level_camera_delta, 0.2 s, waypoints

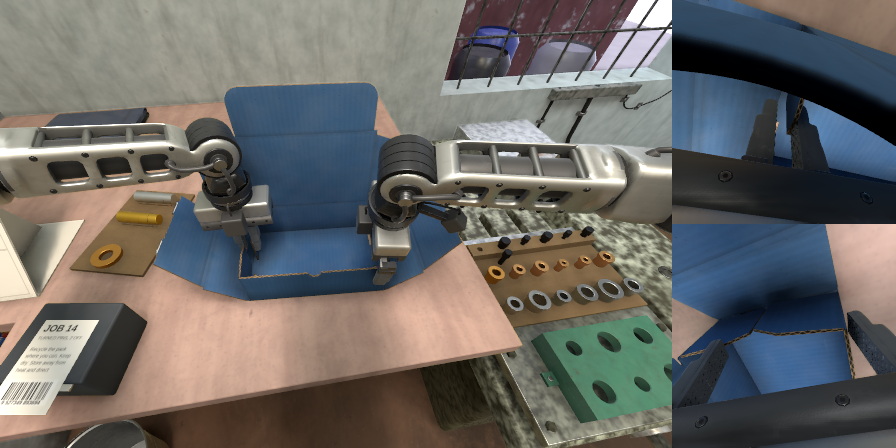R 74 396 296, -2 97 23, -1 23 -97, 110. L -161 417 318, 0 100 0, 99 0 15, 14. Base. Head 0 49. Camera 469, 0 75 66, 100 0 0

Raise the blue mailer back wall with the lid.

R501513498494500500499 L493457495500505499499 B500500500
